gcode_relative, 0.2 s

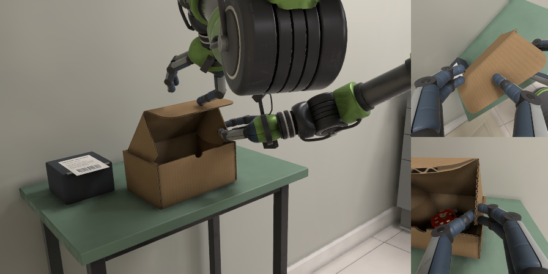R 439 -137 129, 98 -2 -20, 1 -99 12, 0, tips 0 -13 145, 12 4 145, -12 3 143. L 444 -23 238, 70 -11 -70, -63 -55 -55, 49, tips 0 32 145, 12 -34 146, -12 -34 146. Base. Camera -166 586 387, 66 -70 -28, -74 -67 -4

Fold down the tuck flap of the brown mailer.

T1 G91 G1 X0.0 Y0.0 Z0.0 A0.0 B0.0 C0.0 S0.5
T2 G91 G1 X3.2 Y-4.9 Z-8.0 A5.7 B-1.7 C-5.8 S53.7
